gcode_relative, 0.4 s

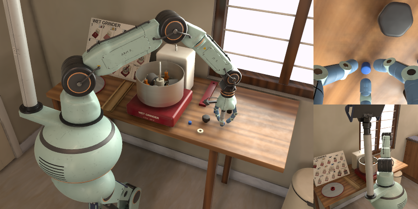R 366 -461 23, -1 0 -100, 100 5 -1, 28, tips 0 -22 147, 19 11 147, -19 11 146. Base. Camera -765 -689 979, 71 36 -61, 44 -90 -2

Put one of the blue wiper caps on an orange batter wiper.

G91 G1 X-0.1 Y-0.3 Z-7.1 A0.0 B0.0 C0.0 S23.0
M100 (thumb) 0.0 5.5 0.0
M100 (index) -4.6 -2.6 0.0
M100 (middle) 5.0 -2.6 0.0
